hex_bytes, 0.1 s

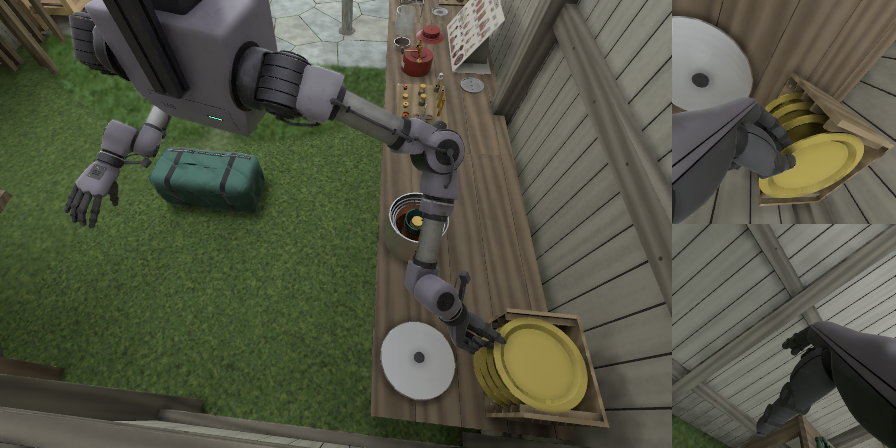R -679 773 502, -36 83 -42, -5 -47 -88, 96, tips 15 -12 123, 26 105 124, 5 106 125, -16 106 122, -40 102 103. L 380 836 160, 88 11 -47, 9 -99 -5, 8, tips 15 -35 124, 21 -58 126, 5 -59 125, -11 -40 66, -27 -38 60. Base. Camera 1867, -1 86 51, 100 2 0

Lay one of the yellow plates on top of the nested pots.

800800800800800800000800800800800800800800800800800800800800800800800800800800800800FFF8007F08007FE81E80180080F800800800800800800800800800800
